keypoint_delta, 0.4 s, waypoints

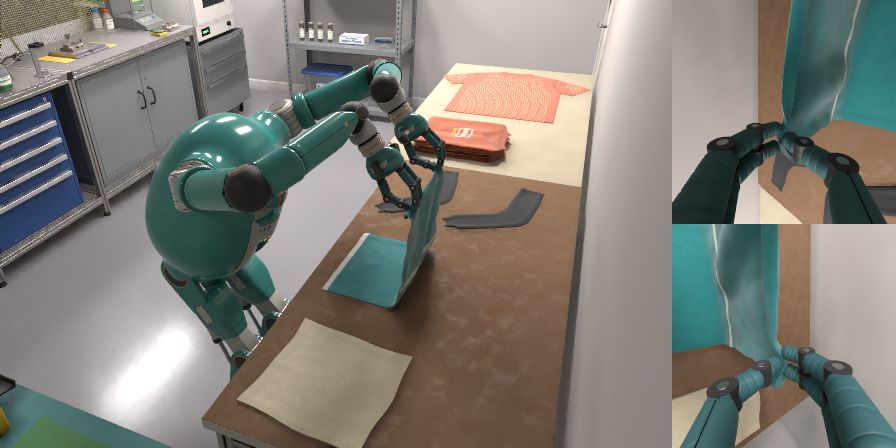R 155 629 1080, 55 80 -25, 73 -60 -32, 0, tips 0 -10 146, 12 5 147, -12 6 147. L 237 629 1276, 55 80 -24, -74 60 31, 0, tips 0 6 144, 12 -10 146, -12 -11 146. Base. Camera 1738, -1 53 85, 100 3 0

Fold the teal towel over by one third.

R556557475498502502498503501t500524487i500483491m500482491 L556557476498502499498502499t500481489i500516493m500515493
